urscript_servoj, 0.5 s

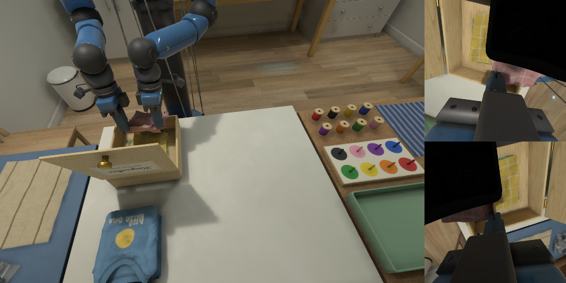R joints -17 -8 109 -1 -87 -73, 423 -114 115, 23 5 -97, 97 0 23, 3. L joints -35 0 101 -5 -88 -56, 423 -1 115, 23 -6 -97, -97 0 -23, 2. Torso joints 788. Base. Camera 881 145 609, -58 4 -81, 12 99 -4
servoj([-0.3029, -0.1429, 1.9057, -0.0232, -1.5213, -1.2772]) # right
rq_move(247) # right
servoj([-0.6134, -0.0047, 1.7637, -0.0887, -1.5340, -0.9695]) # left
rq_move(250) # left
set_torso([0.788])
set_base([0.000, 0.000, 0.0000])

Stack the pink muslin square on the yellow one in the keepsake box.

servoj([-0.2401, 0.0610, 1.5820, 0.0124, -1.4731, -1.3368]) # right
rq_move(240) # right
servoj([-0.5104, 0.1795, 1.4331, -0.0369, -1.4424, -1.0579]) # left
rq_move(255) # left
set_base([0.000, 0.000, -0.0001])
